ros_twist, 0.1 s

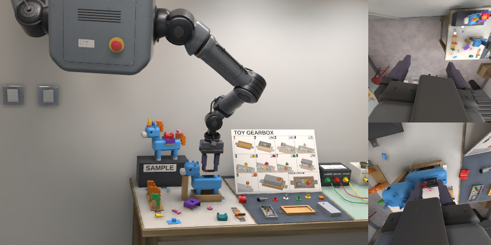R 354 -398 142, 0 0 -100, 22 -97 -1, 42. L 320 108 591, 0 0 -100, 0 -100 0, 94. Base. Camera -1589 -297 838, 97 1 -25, 3 -100 6

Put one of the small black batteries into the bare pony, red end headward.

right_twist: {linear: {x: 0.001, y: 0.010, z: -0.025}, angular: {x: 0.00, y: 0.00, z: 0.00}}
right_gripper: {position: 0.034}
left_twist: {linear: {x: 0.000, y: 0.000, z: 0.000}, angular: {x: 0.00, y: 0.00, z: 0.00}}
left_gripper: {position: 0.094}
cmd_vel: {linear: {x: 0.000, y: 0.000}, angular: {z: 0.00}}
